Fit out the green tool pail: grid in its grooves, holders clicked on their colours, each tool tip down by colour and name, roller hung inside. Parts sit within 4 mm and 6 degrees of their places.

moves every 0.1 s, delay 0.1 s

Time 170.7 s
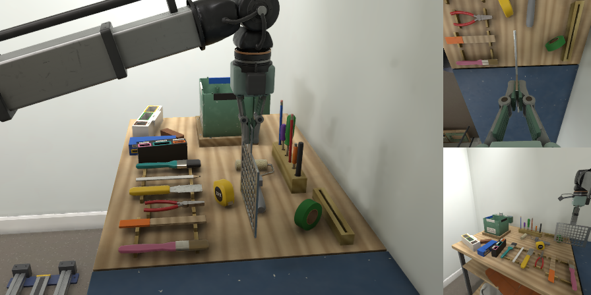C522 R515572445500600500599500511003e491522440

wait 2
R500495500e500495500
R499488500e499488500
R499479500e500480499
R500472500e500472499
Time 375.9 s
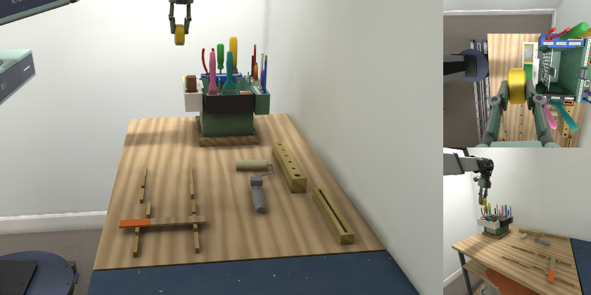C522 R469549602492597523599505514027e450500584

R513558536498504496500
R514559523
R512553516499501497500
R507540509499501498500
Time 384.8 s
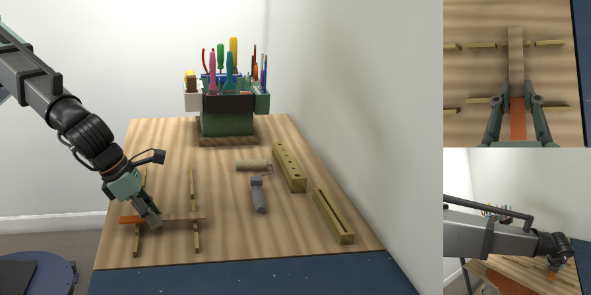C522 R465626459550587505510500401023e419571473

R520468528508509509500
R528467539511512513500
R534467549514515516500
R536467553515516518500
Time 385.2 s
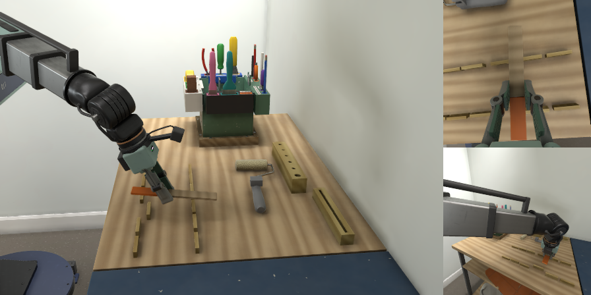C522 R472614470540591509498510401023e428560479

R537466554515517519500
R537466554515517519500
R537466554515517518500
R537466554516517518500
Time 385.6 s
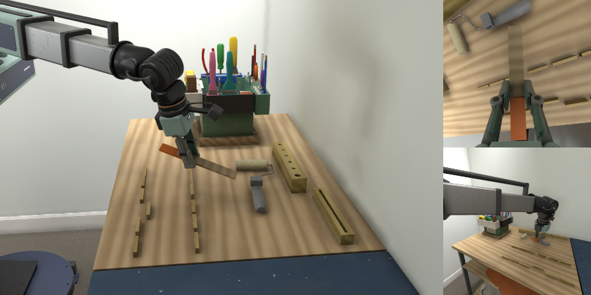C522 R487601491518596521471526408023e454544492

R538465554516517518500
R538465554516517518500
R538465554516517518500
R537465554516517518500
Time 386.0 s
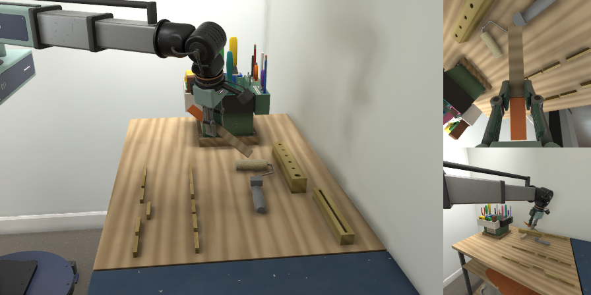C522 R500588511503593537446533423023e475535500

R537465555516517519500
R535465555516517519500
R532464557516517519500
R527465560517518520500
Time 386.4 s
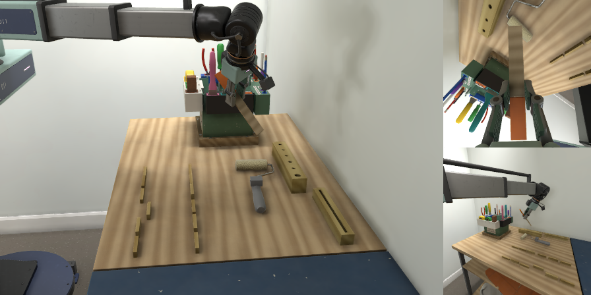C522 R513575531492584554424530443023e494529508

R520466564518519521500
R514467566518520522500
R508468567518520522500
R504470565518520521500
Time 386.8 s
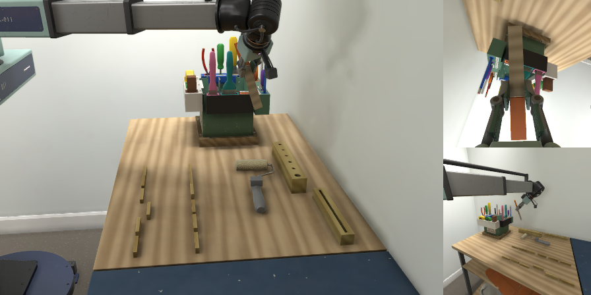C522 R519565551487569571408519465023e501526516

R502476558517518519500
R501485547514515516500
R501498530509510510500
R501509514
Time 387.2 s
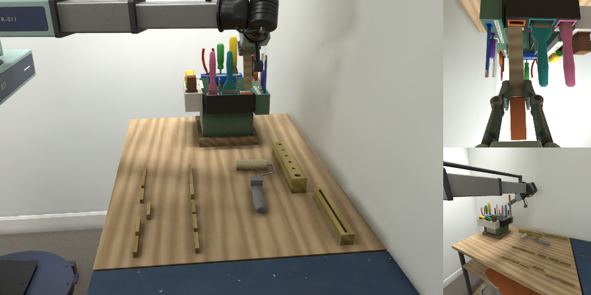C522 R520557571490552585401502487023e501528527

R500510504
hold
hold
hold
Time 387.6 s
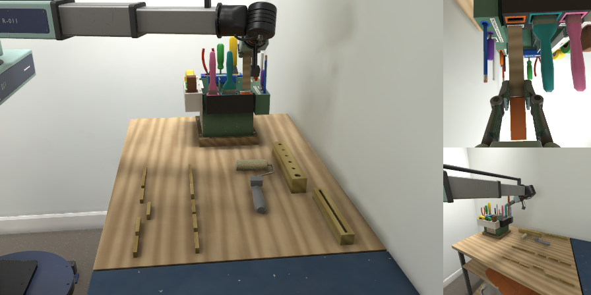C522 R520560573491550586401500489023e500532529

hold
R500501499
R500503499
R500505498
R500506498
R500506498
